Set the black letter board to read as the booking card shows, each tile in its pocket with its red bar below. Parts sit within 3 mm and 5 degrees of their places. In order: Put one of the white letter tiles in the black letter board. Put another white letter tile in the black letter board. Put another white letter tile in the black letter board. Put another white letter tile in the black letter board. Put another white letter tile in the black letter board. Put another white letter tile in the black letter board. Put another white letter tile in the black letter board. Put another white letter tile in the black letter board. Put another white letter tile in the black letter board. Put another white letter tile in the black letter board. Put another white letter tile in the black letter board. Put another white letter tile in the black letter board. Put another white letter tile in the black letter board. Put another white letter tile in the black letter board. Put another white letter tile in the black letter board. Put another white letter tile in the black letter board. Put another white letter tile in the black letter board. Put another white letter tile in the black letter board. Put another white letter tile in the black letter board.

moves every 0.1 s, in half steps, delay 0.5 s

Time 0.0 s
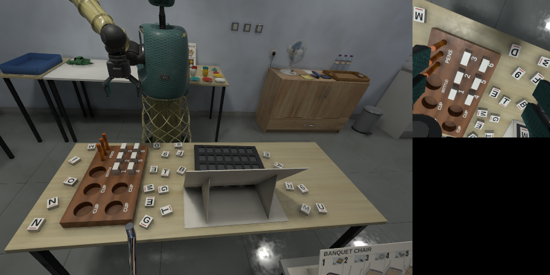C536 R415594451500600501598500520112e335486527

hold
R500496500
R500490500e500490500
R502480500e500478500
R502470502e500468498
R502460502e500460500
R500452500e500456502
R500444500e500454506
R500450500e500456504
R502458500e500458500
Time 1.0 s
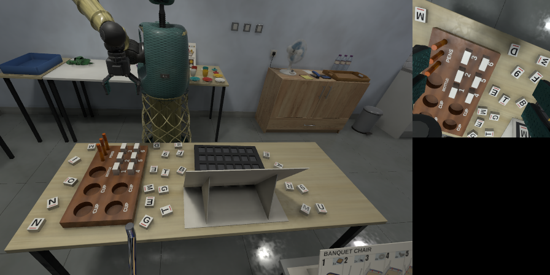C536 R415591451500600501598500520112e335484527

R502462500e500460498
R500458500e500458500
R500456502e500458502
R502458502e500460500
R502462500e500460498
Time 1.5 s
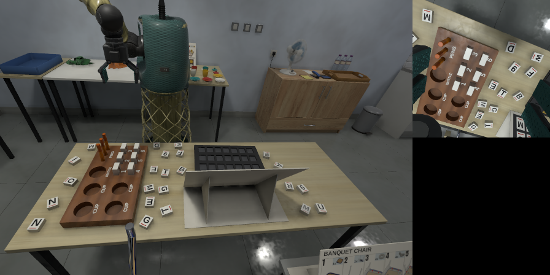C536 R415577451500600501598500520112e335472528

R500460500e500458500
R500456500e500458502
R500458502e500460500
R502458500e500460500
R502462500e500460498
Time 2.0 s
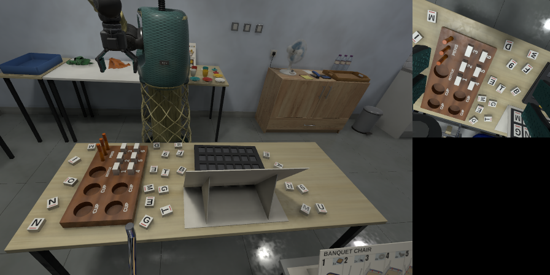C536 R415566452500600501598500520112e335461528

R502462500e500460498
R500458500e500458500
R500458500e500458500
R500456502e500458500
R502458502e500458500
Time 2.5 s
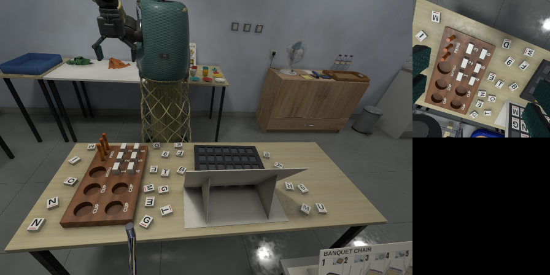C536 R415555451500600501598500520112e335450528

R502458500e500458500
R500462500e502460498
R500468500e500462496
R502478500e500470496
R502488500e500484498
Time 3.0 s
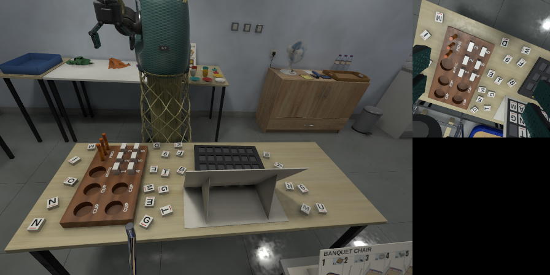C536 R415543451500600501598500520112e335436527

hold
hold
hold
B506500503
B516500507
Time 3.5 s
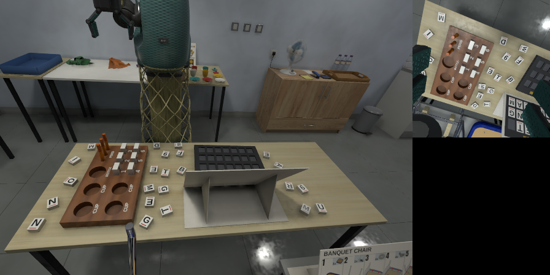C536 R415536451500600501598500520112e335428527

B526500512
B535501517
B545501522
B552501524
B557501526
B560502528
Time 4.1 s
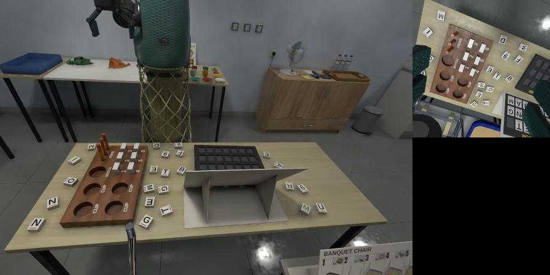C536 R418535448500600500598500522112e338428519

B562502529
R504500500 B561502528
B557501526
B552501523
B545501521
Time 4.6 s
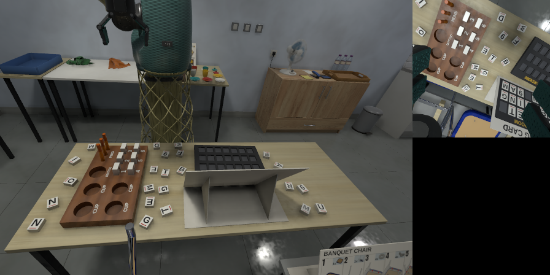C536 R438536424500600501596500529112e351428492

B536501517
R498498504 B526500512
B515500506
R496494508
hold
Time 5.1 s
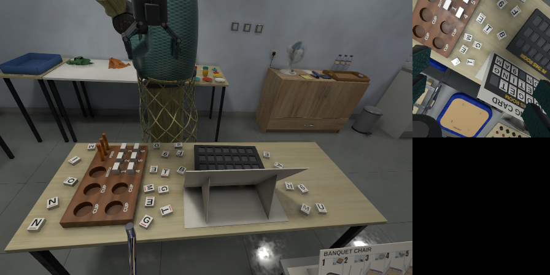C536 R469536393500600501592500540112e377428449

hold
hold
hold
hold
hold
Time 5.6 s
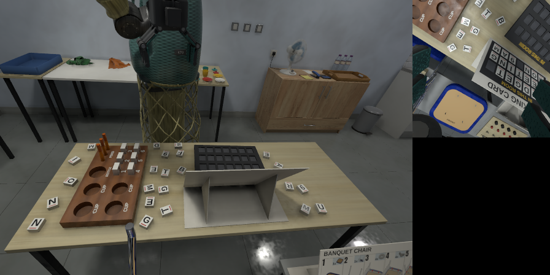C536 R478536385500600501591500542112e382428441

hold
hold
hold
R500502500
R498508500500498502500
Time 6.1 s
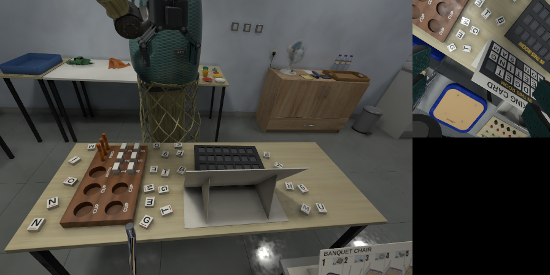C536 R478536386500600501591500542112e383428441

R494522500498494504500e504506490
R490542498496492506500e504514482
R484562498496488508500e506520476
R480578500496482510500e510524470
R476592502496476512500e514530464
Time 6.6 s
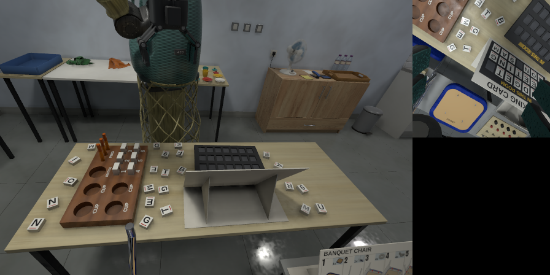C536 R478536386500600501591500542112e382428441

R474604506494472512500e514534458
R472614512494470512500e515540454
R470620520496466512500e517546452
R470624530498460512500e517552452
R472624538498458510500e515556450
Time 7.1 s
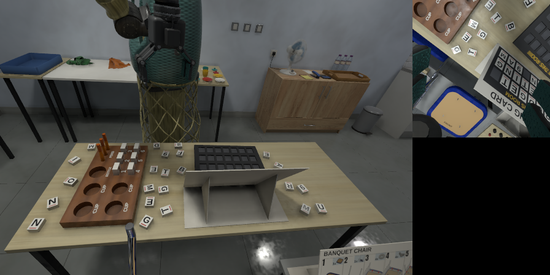C536 R474549386494600498586507551112e384432435

R471624550500456506500e515558450
R473620560504452504500e515560452
R477614570506452502500e512562456
R479606578508454498500e510564458
R481596584510454496500e510564462
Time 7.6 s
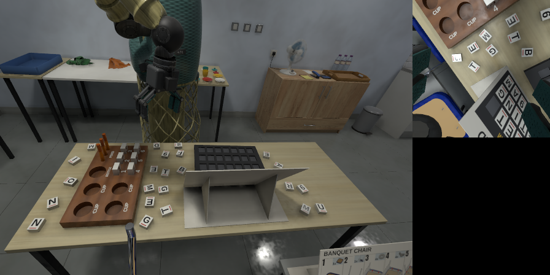C536 R466580390484598491564518574112e389444423

R483584588510456494500e508562466
R485574590512460494500e504562468
R487562588512464492500e502556472
R489552582512468492500e502550476
R491540574512472492500
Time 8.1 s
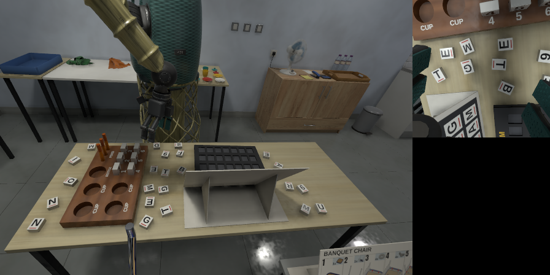C536 R459615409486598488522515596112e394464408

R493530564510478492500
R493520550508482494500
R496514534506488496500
R500506518
hold
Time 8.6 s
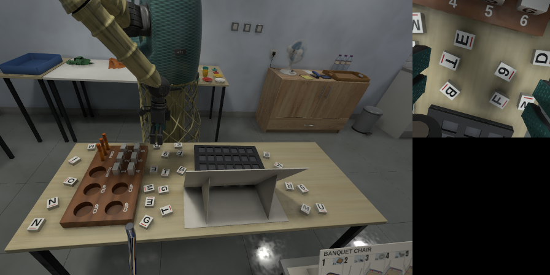C536 R456632430495600494490506599112e395476402

R500500502
hold
hold
R494512512500498500460
R488528526500498500460
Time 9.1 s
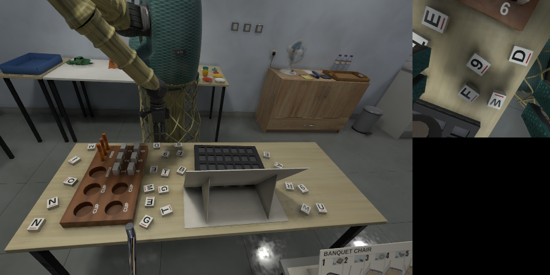C536 R454637441500600500476500597112e395483399

R480542538502500500460
R473552546502500500466
R471558550
R473558548
R480554540500498498500
R486548530
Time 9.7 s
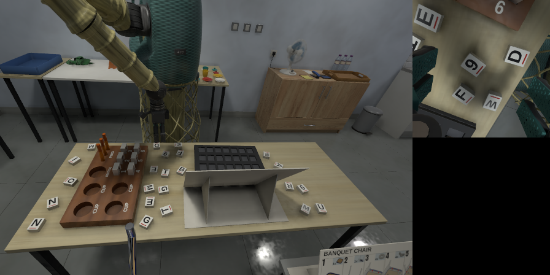C536 R453640444500600500476500597091e395487398

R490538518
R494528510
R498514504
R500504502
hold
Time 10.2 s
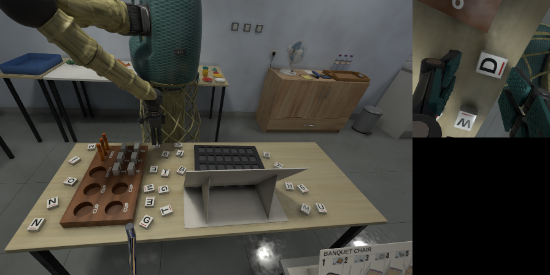C536 R446655456500600501475499597058e392510393

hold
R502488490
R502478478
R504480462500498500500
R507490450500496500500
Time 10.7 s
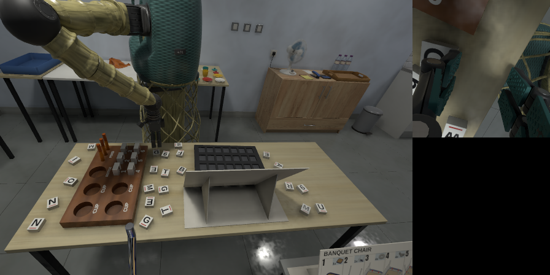C536 R445661459501600501475499597058e391518392

R507500448500496502500
R504508456500496502500
R502516472
R502518484
hold
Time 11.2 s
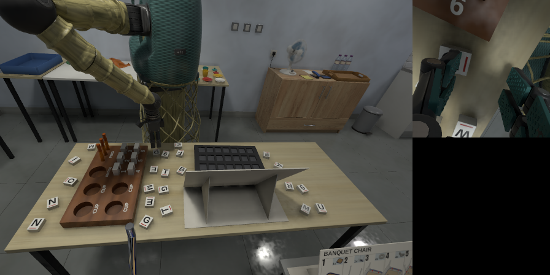C536 R445658453501600501474500597058e391512393

R500502498
R500500500
hold
R500502502
R500512502
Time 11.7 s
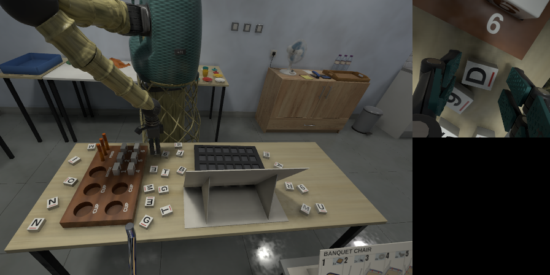C536 R446661444500600501472499596058e393507393

R500524500
R500526500
R502520500
R502512502
hold
R500498500
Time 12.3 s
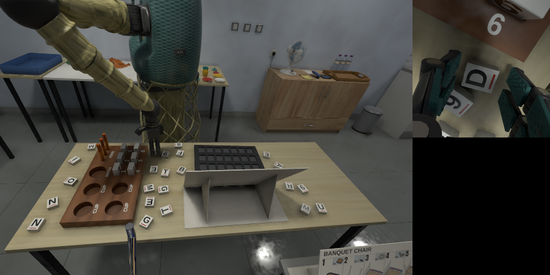C536 R446663444500600501472499596058e393509393

R500498500498500498476
hold
R500500500500500500500
hold
hold
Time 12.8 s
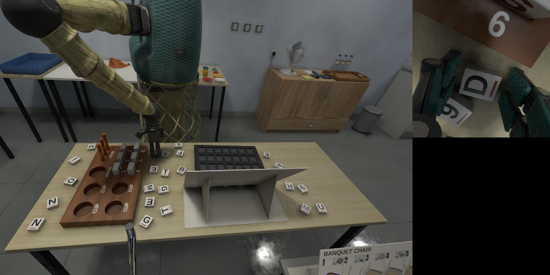C536 R446667444500600501472499596058e394513392

hold
hold
R500482500500500500490
R504462500
R524448498
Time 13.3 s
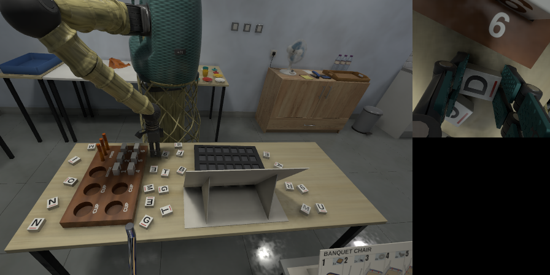C536 R446667444500600500472500596041e393513392

R548446497500502502500
R580456489500504502500
R604470483500506500500
R616482481500506500500
R618490481500506500500
